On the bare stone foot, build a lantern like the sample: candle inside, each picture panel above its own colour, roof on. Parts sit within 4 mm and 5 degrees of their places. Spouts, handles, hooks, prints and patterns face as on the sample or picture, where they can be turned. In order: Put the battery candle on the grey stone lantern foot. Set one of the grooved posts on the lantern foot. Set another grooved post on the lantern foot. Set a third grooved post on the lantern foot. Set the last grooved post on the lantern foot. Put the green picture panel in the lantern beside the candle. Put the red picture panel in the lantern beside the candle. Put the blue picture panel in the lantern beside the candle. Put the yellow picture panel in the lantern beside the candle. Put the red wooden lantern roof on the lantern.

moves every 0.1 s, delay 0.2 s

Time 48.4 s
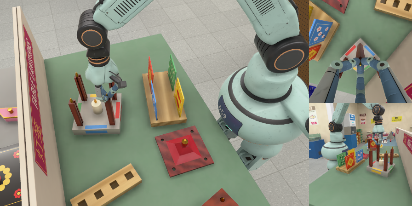C552 R464660386500600500404500470003t500490645i508505645m492504645e535546391

R500504501t500513493i483490489m516490489
R500507501
R499510501
R499511501
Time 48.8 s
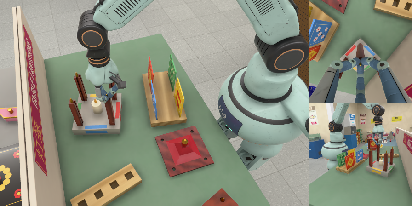C552 R464660386500600500404500471003t500490645i508504645m492504645e534546391

R500512500
R500513500
R500512500
R500512500
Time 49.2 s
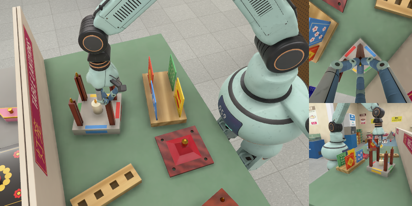C552 R464664386500600500404500471003t500490645i508504645m492504645e533548391

Ri482490488m518490488
hold
R499512500t500514492i481489487m519489487
hold
Ri480489486m520489486
R500509500t500515492m520488486
R500506500t500512494i484491490m516491490
R500503500t500504498i494497497m506497497
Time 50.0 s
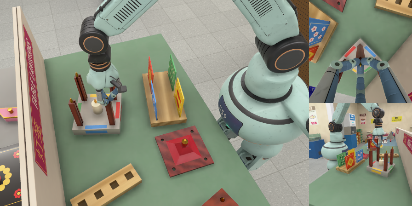C552 R464665386500600500404500471003t500490645i508504645m492505645e532549391

R500500500t500499500i501500500m499501500
Rt500497500i503501500m497502500
Ri502501500
hold
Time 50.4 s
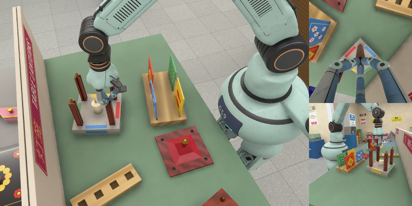C552 R464664386500600500404500471005t500489645i509505645m491505645e533548391

Ri501501500
R500499500t500498500i503502500m498501500
R500491500
R501483502t500497501i504502501m496502501
R508480508t500497501i503502501
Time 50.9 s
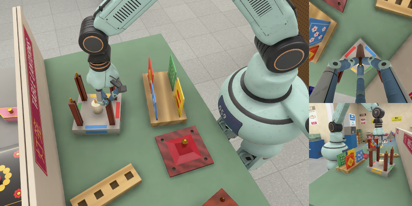C552 R464664386500600500404500471010t500487645i511506645m489507645e533548391

R517482517500502500500t500497501m497502501
R528487528500503499500t500497501i502501501m498501501
R536493536500503499500m498501501
R539498540501503499500
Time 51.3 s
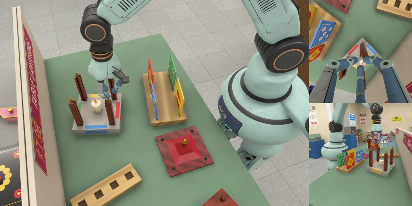C552 R467657389500600500404500472018t500483646i515508646m486508646e538543393

R540500541501503499500i501501500
R539503539
R540505540501502498500
R540506540501503498500
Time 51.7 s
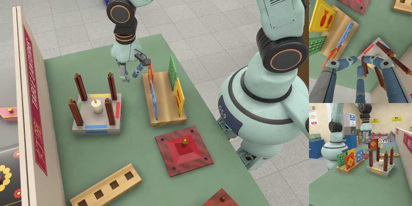C552 R484655406501600500403500476021t500482646i516509647m484509647e550536399

R539507540
R539509540501502499500
R539512539501503498500
R536518537501503498500
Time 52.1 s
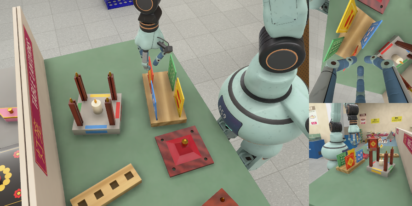C552 R501657423502600500402502479022t500481646i517510646m484509647e558532404

R531522533501503499500
R521523522501503499500
R511520511
R503512503
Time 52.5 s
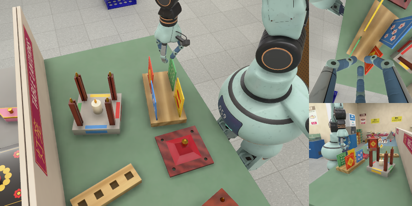C552 R517664438503600500401503484022t500481646i517510646m484509647e560532410

R500504501
hold
hold
R502504500500500501500
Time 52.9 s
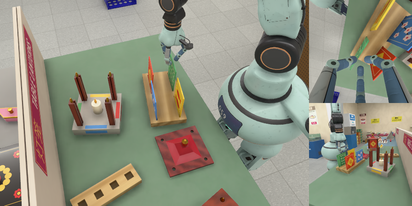C552 R520670441504600500401504485022t500481646i517510646m484509647e556534413

R504509499499499502500m501500500
R503514500t500503499i496498498m505497498
R502517500t500504500i496498500m504497500
R501516500t500505500m504497500
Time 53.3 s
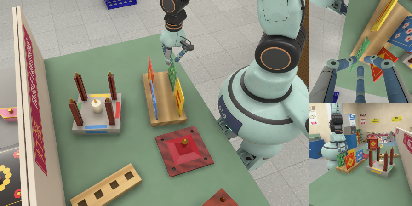C552 R520671441502600500401502484022t500481646i517510646m484509647e556534414

R501512500500500501500i498499501m503498501
R501507500t500504500i497498500m504498500
R500502500t500504500i496498500m505498500
Rt500505500i496498500m505497500
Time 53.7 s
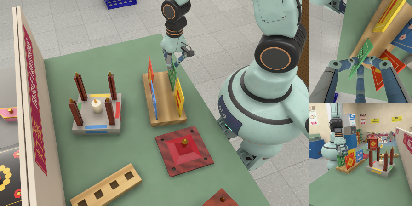C552 R521678441502600499401501484012t500486646i513508646m488506647e551537417

Rt500499500i496498500m500500499
Ri496497500m499500499
Ri496497500
R500499500i495497500
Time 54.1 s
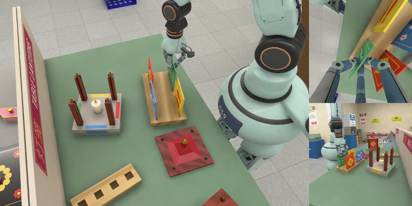C552 R521678441501600499401501484006t500488647i510506647m492506648e551538417

R500494500t500503499i498498498m502498499
R500487500t500506498i495496496m506496497
R501478500t500509496i492494493m510494494
R500472499t500509495i491494493m510494494
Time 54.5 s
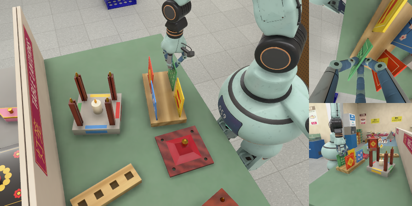C552 R521677441501600499401501484005t500486647i506504647m491506646e551537417

R494463497t500509496i491494494
R488457494500501499500
R479458489
R471461486499501499500
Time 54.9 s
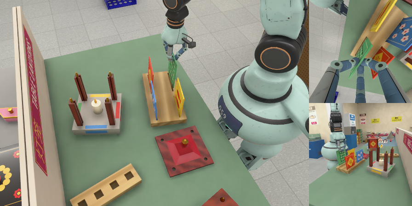C552 R520665441501600500401501484001t500488646i505504645m493504645e561532411

R464465483499502499500
R461470482
R458474480500501500500
R457477480500501500500
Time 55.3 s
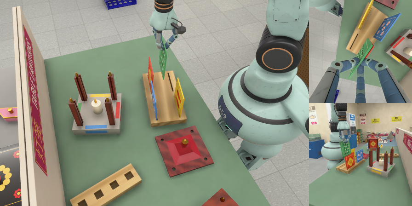C552 R508648435502600500401502487001t500489646i505504645m493504645e566529405

R456481479499501500500
R455482479499502500500
R455484479
R455486479500501500500
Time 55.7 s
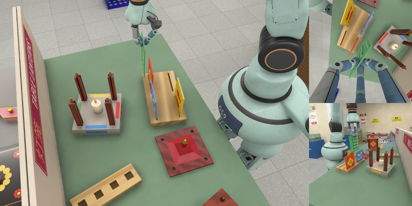C552 R489638426503600500401503488001t500489646i505504645m493504645e560532403

R454488479500501500500
R453489478
R453491478499501501500
R453492478500502501500
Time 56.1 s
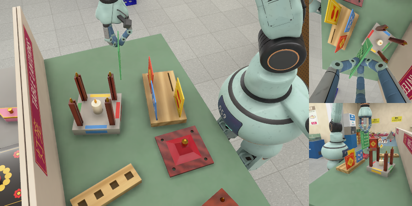C552 R470631417504600500401504490001t500489646i505504645m493504645e547538403

R454495478500502500500
R453498478500502500500
R457503480
R463507483500501500500
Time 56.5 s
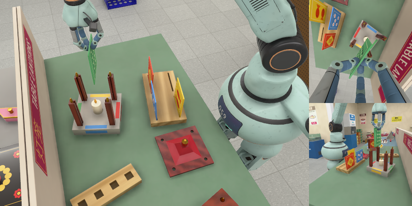C552 R449628408505600500400505493001t500489646i505504645m493504645e531549401

R476510489
R488510495499501501500
R496505499
hold
